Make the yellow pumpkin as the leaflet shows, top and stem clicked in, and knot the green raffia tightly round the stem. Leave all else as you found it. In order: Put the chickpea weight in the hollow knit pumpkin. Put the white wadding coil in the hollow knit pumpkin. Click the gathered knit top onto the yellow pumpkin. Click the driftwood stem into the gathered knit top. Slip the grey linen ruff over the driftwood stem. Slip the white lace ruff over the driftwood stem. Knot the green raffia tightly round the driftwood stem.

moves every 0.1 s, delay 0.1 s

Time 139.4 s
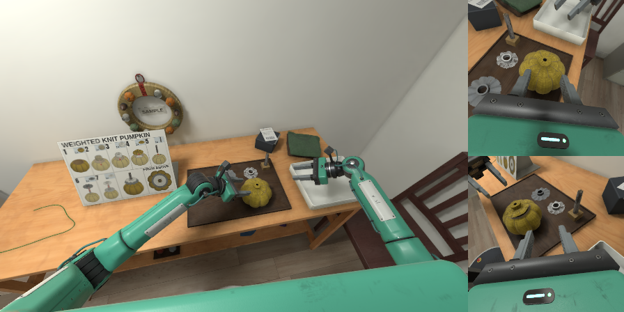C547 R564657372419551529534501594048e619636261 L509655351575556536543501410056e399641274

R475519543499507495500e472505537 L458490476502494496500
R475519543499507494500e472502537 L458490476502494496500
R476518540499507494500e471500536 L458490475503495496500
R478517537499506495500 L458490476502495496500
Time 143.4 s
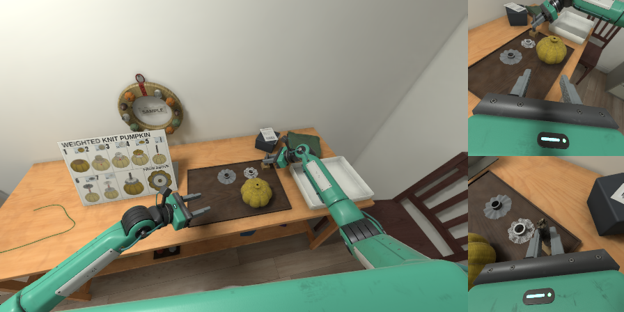C547 R541673407431561539549500587016e593638293 L472647331573544552558500419056e365631237

R497478484e508504490
R494474473e512507481
R490471462500500501500e516507475
R489469457e518506473
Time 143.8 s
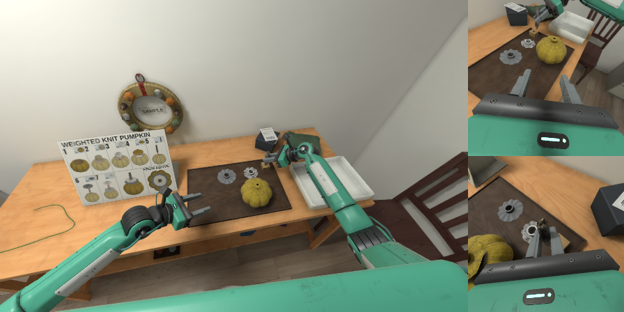C547 R538663396431561539550500587016e599640284 L472647331573544552558500419056e365631237

R489469456e516505474
R489472455e515504474
R488475454e514503474
R488482453e512504472
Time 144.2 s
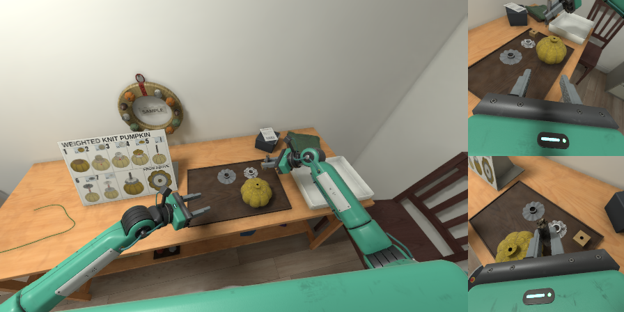C547 R533651377431561540550500587016e606642273 L472647331573544552558500419056e365631237

R489490455e509505472
R492497465
R494501478
R497502489
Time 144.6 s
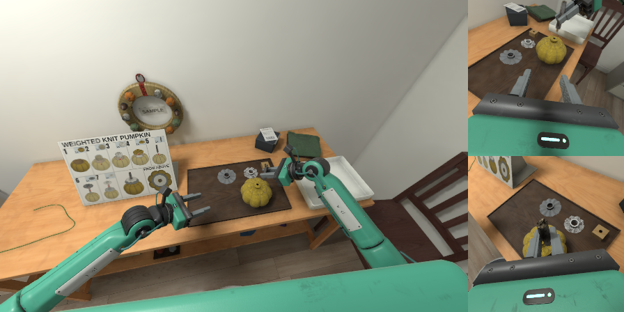C547 R529649363431561539549500587016e609643263 L472647331573544552558500419056e365631237

hold
hold
hold
R495500499
R489501499
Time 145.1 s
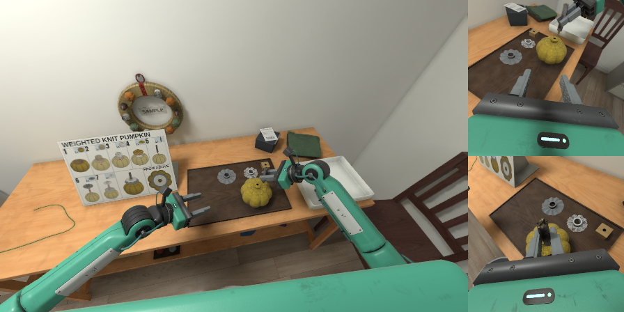C547 R529650362431561539549500587016e609643262 L472647331573544552558500419056e365631237

R486501499 L500499499
R488502499
R493505499
R497508499
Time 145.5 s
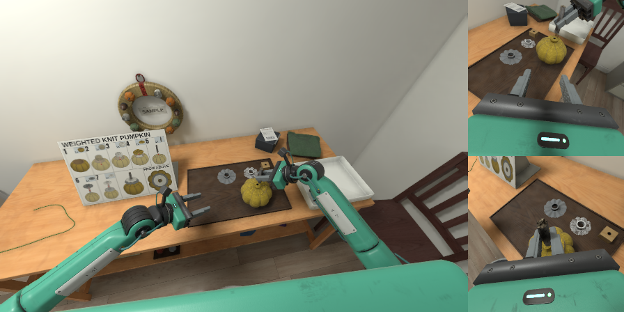C547 R524651362431561539549500587016e606645263 L472647331573544552558500419056e365631237

R500509499
R501509499
R501505499
hold
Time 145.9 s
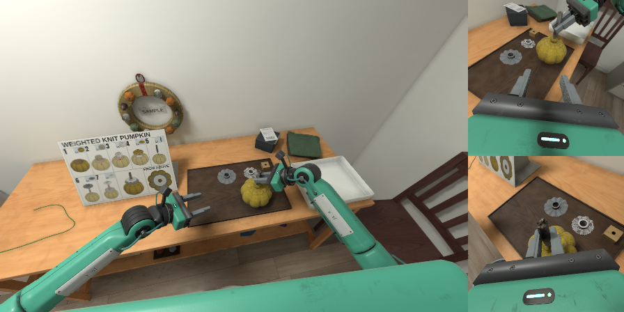C547 R523655362431561539549500587016e606645262 L472647331573544552558500419056e365631237

hold
R500503499
R500507499
R500511499
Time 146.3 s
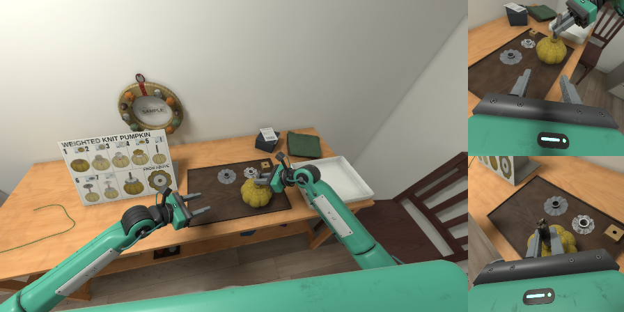C547 R523656362431560539549500587016e605646262 L472647331573544552558500419056e365631237

R501515499
R501519499
R500522499
R500522499
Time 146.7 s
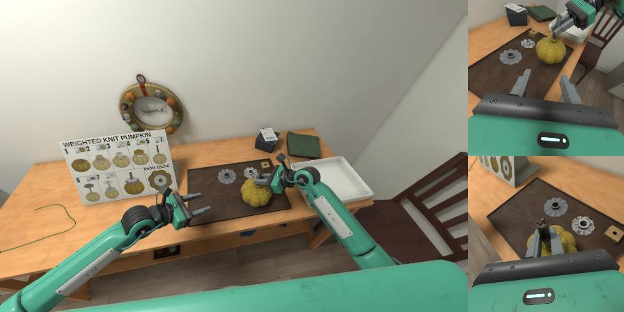C547 R523657363429558541549499587017e606646262 L472647332573543553558500419056e366631239

hold
hold
hold
R500510499
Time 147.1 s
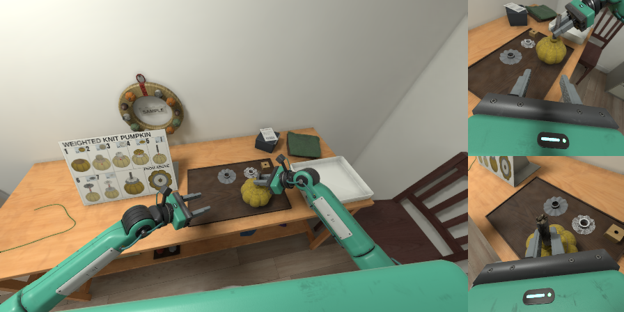C547 R523658363429558540549500587017e605646261 L472647332573543553558500419056e365631238

R501503499e497501502
R501498499
R501492498
R500491498
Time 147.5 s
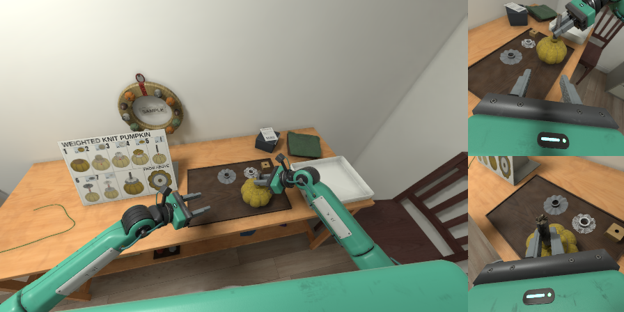C547 R523657362431560539549500587017e605646260 L472647331573544552558500419056e365631237

hold
hold
hold
hold
R501502499
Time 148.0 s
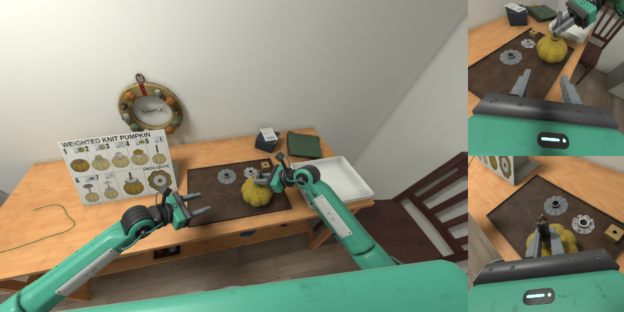C547 R523656362431561539549500587017e605646261 L472647331573544552558500419056e365631237

R501505499
R500504499
hold
hold
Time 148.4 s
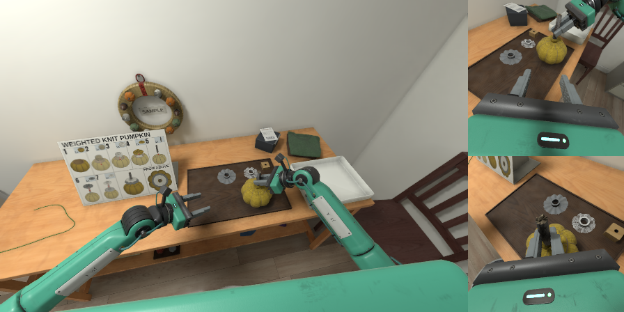C547 R523658362431561539549500587017e605646261 L472647331573544552558500419056e365631237

hold
R500499499500500500532
hold
hold
hold
